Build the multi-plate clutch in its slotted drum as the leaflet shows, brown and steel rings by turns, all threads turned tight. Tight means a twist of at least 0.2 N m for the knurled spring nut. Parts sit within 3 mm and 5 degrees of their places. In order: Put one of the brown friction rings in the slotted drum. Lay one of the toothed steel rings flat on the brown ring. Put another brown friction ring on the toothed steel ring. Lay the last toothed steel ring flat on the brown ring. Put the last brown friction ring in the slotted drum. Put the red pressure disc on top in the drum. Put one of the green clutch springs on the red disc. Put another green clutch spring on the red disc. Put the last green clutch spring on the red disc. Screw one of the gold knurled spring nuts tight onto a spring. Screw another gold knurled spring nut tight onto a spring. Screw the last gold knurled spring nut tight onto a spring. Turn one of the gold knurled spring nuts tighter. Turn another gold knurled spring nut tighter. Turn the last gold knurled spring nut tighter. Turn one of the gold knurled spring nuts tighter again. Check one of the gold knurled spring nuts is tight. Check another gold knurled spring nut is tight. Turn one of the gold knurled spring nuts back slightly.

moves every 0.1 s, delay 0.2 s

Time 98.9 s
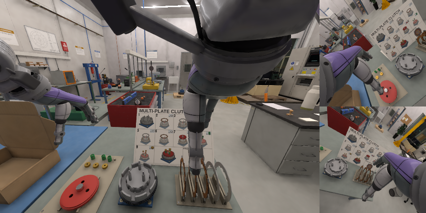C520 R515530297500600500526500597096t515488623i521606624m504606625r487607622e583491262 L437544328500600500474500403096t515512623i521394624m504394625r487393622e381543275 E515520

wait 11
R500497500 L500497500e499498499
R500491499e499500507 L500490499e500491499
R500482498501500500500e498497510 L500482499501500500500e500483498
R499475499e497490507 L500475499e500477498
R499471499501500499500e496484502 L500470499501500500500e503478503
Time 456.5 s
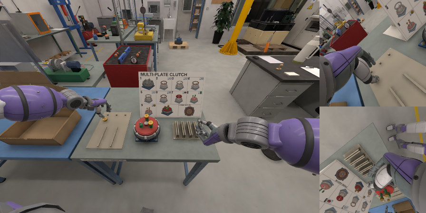C545 R546606328463533587497593464014t514523624i524550625m507552625r490543556e617542254 L414626366501600499478500402038t515480624i524427626m506427625r490460566e383539284 E514545

L492517503500492501500
L497510501
hold
L500501500
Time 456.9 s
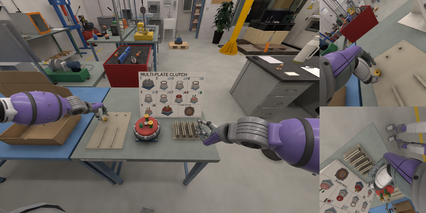C545 R546606328463533587497593464014t514523624i524550625m507552625r490543556e617542254 L408634368501600500498500400038t515480624i524427626m506427625r490460566e385542287 E514545

hold
hold
hold
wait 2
L500502500
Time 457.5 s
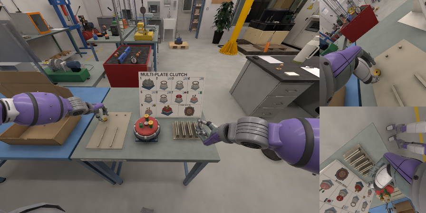C545 R546606328463533587497593464014t514523624i524550625m507552625r490543556e617542254 L408635368500600500498500400038t515480624i524427626m506427625r490460566e385542287 E514545

L500504500
L500508500
L499510500
L500511500
L500510500
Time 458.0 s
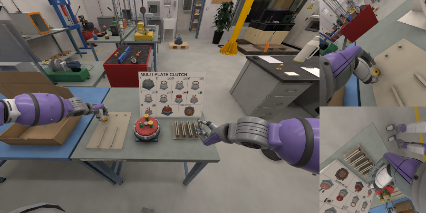C545 R546606328463533587497593464014t514523624i524550625m507552625r490543556e617542254 L408637368500600500498500400038t515480624i524427626m506427625r490460566e386543288 E514545

L500508500
L499505500
hold
hold
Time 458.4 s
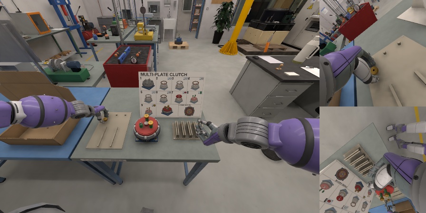C545 R546606328463533587497593464014t514523624i524550625m507552625r490543556e617542254 L408641368500600500498500400038t515480624i524427626m506427625r490460566e387545289 E514545

hold
Lt500495500i500505500m500505500
hold
Lt500495500i500506500m500505500
Lt500496500i500506500m500505500
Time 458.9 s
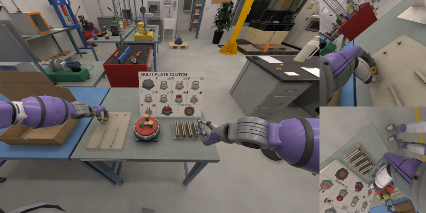C545 R546606328463533587497593464014t514523624i524550625m507552625r490543556e617542254 L408641368500600500498500400033t515477624i524429626m506430625r490460566e387545289 E514545

Lt500496500i500506500m500505500
Lt500496500i500506500m500505500
Lt500496500i500506500m500506500
Lt500498499i500503499m500501499
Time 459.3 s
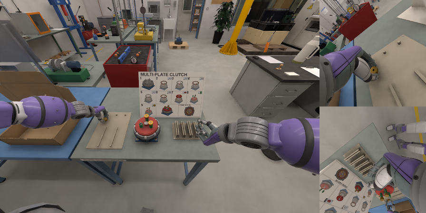C545 R546606328463533587497593464014t514523624i524550625m507552625r490543556e617542254 L408641368500600500498500400022t515473624i524436626m506436626r490460566e387545289 E514545

L500501500t500492498i499504498m500503498r500500499
Lt501486496i499506497m500505497r500500497
L500498500t501484496i499507498m500506498
L500494500r500500497
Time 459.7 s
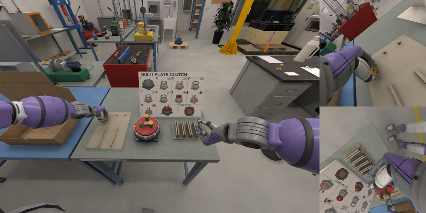C545 R546606328463533587497593464014t514523624i524550625m507552625r490543556e617542254 L408641368500600500498500400020t515472624i524438625m506437625r490459565e387545289 E514545

L502486500r500500497e497491498
L504478499500499500500t501487496i498508497m499507497
L510471497500496500500r500500497
L519468492500493500500
